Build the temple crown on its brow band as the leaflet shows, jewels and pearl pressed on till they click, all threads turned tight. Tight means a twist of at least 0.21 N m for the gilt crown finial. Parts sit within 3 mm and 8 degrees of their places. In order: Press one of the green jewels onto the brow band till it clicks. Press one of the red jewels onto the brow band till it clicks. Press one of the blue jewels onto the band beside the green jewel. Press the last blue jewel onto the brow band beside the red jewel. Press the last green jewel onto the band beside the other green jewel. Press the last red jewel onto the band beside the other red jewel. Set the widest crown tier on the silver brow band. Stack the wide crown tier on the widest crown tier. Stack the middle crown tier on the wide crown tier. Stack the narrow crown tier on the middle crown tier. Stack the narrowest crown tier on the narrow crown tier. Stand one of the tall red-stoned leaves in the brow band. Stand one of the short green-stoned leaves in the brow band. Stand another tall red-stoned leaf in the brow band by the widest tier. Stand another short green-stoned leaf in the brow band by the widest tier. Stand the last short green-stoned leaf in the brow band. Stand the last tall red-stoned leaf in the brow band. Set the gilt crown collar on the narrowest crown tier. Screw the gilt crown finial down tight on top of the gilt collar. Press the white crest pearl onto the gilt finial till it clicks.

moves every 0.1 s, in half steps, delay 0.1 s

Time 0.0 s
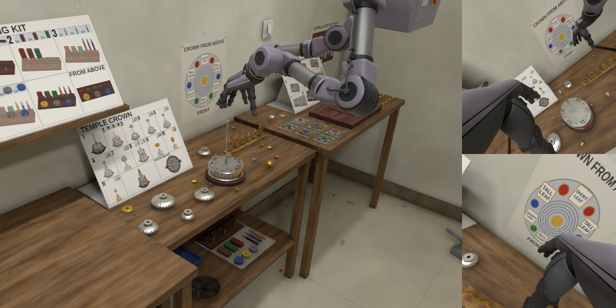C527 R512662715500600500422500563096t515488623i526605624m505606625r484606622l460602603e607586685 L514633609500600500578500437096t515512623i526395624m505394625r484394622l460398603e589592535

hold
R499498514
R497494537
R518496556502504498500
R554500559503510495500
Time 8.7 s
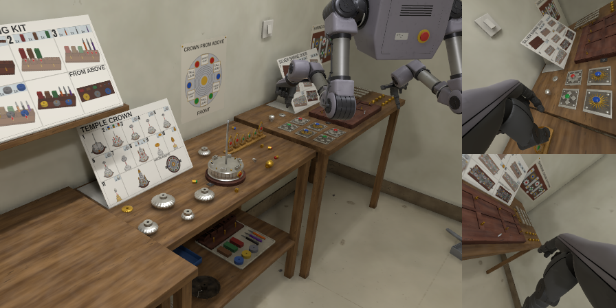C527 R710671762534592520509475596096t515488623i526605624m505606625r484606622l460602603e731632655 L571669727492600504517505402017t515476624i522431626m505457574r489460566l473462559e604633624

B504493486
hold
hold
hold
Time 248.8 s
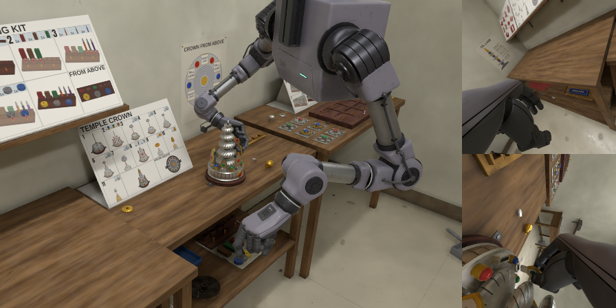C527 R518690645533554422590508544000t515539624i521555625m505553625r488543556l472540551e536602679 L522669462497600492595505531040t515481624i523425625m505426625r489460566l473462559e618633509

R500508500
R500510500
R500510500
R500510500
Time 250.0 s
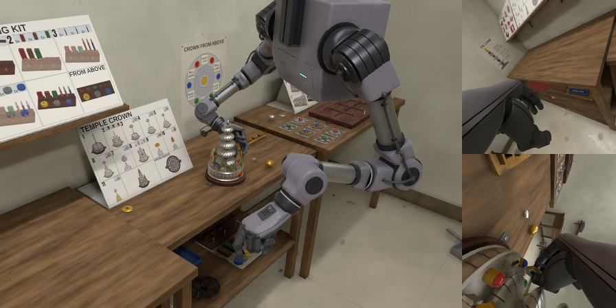C527 R518695645533554423589509544000t515539624i521554625m505553625r488543556l472540551e538608675 L522669462497600492595505531040t515481624i523425625m505426625r489460566l473462559e618633509

hold
hold
hold
hold
Rt500508497i500496498m500496498
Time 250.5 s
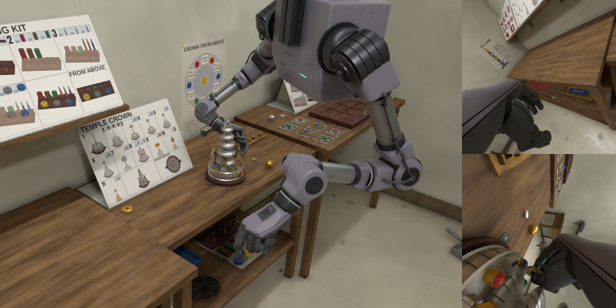C527 R518695645533554423589509544000t515539624i521554625m505553625r488543556l472540551e538608675 L522669462497600492595505531040t515481624i523425625m505426625r489460566l473462559e618633509

Rt500504499i500498499m500498499
Rt500499500i500501500m500501500
hold
Rt500499500i500501500
R499500497t500498500i500501500m500501500
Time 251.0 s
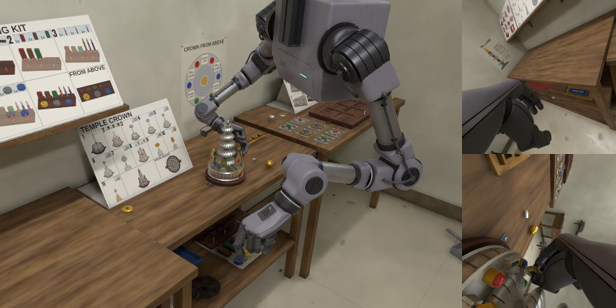C527 R518695645533554423589509544002t515539624i521556625m505555626r488543556l472540551e538608675 L522669462497600492595505531040t515481624i523425625m505426625r489460566l473462559e618633509

Rt500497500i500502500m500502500
Rt500493500i500505500m500507499r500499501l500499501
Rt500489500i501506500m500508499r500499505l500499504
Rt500487500m500506500r500499505l500499504
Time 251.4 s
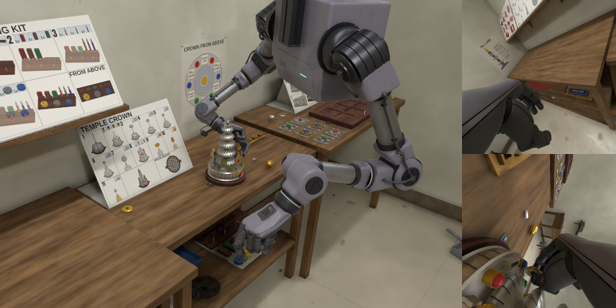C527 R518695645533554423589509544005t515538624i521558625m505558625r488543556l472540551e538608675 L522669462497600492595505531040t515481624i523425625m505426625r489460566l473462559e618633509

Rt499487500i500503500r500499505l500499505
Rt498487501r500499505l500499505
Rt498487502r500499504
R495500491t497487502r500499503l500499503
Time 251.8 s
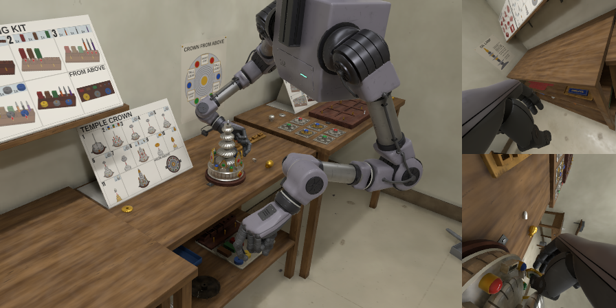C527 R519695646533554423589508544014t517534622i522563625m505564625r489541563l473538557e538607675 L522669463497600492595505531040t515481624i523425625m505426625r489460566l473462559e618633509

R497500492t497487502
R493492501t497488502r500500501
R487482514499496502500t496489502
R482472529500484504500
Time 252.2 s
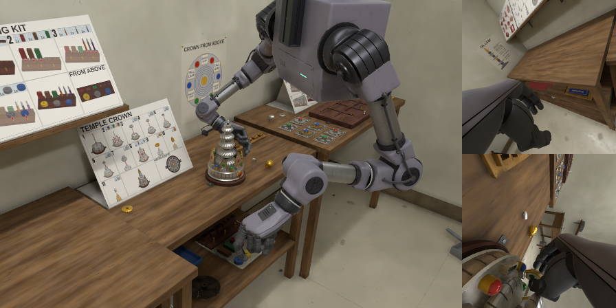C527 R519695646533554423590508544019t517529624i522563625m505564625r489540565l473537560e538606676 L522669462497600492595505531040t515481624i523425625m505426625r489460566l473462559e618633509

R482466538500468509500
R490464541501456512500t497496500
R499464544502452514500t500502500
R505474537502452514500t502508499
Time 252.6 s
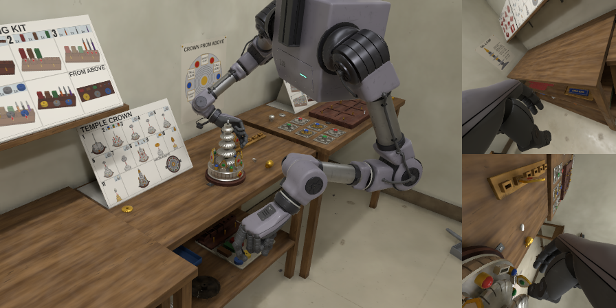C527 R516688654544556430579513560028t513520625i522563625m505564625r489540566l473537560e533599681 L522669462497600492595505531040t515481624i523425625m505426625r489460566l473462559e618633509

R503492526501456512500t502509499
R500502513501470507500
hold
R499500502500498500500
